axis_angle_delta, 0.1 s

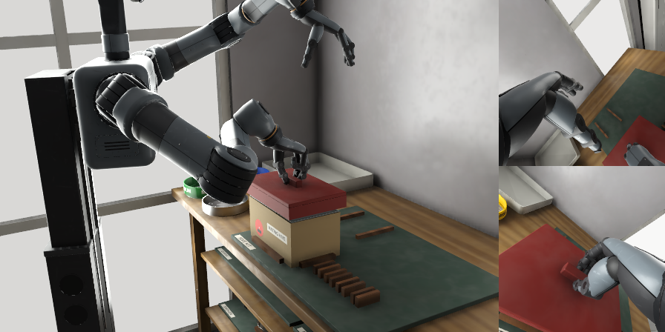R 480 -11 213, 6 1 -100, 95 32 7, 14, tips 16 30 123, 25 60 125, 6 61 125, -13 42 57. L 580 -9 519, 0 0 -100, -100 0 0, 96, tips 17 13 122, 29 -106 123, 6 -107 125, -18 -107 121. Base. Camera 218 -1350 659, 11 95 -29, 99 -12 -4

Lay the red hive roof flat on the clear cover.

right position: 0.0 0.0 -1.3; gripper: 0.0; thumb: 0.3 2.7 -1.1; index: -0.1 -1.6 -0.6; middle: 0.0 -1.4 -0.6; ring: 0.0 -0.1 0.0
left position: 0.0 0.0 0.0
base: 0.0 0.0 0.0
